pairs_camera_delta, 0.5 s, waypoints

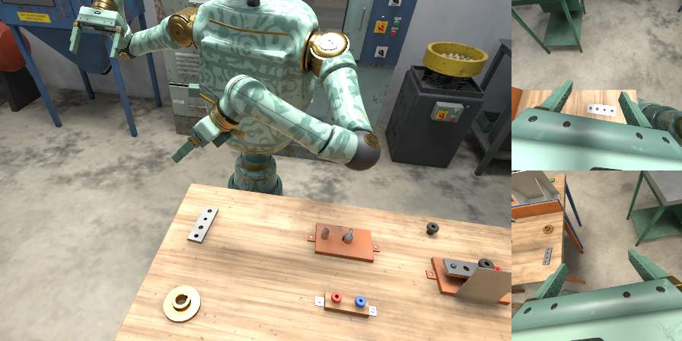R -468 -342 903, -17 98 -10, -98 -17 4, 110. L -166 -52 764, -70 50 51, 31 -42 85, 85. Base. Camera 750, 2 -76 -65

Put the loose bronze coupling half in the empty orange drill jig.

R: position x=+0 y=+0 z=+0 | L: position x=-5 y=+190 z=-63 rotation rx=+9.1 ry=-17.3 rz=-26.5 grip=-17 | base forward=+0 left=+0 turn_left=+0.0
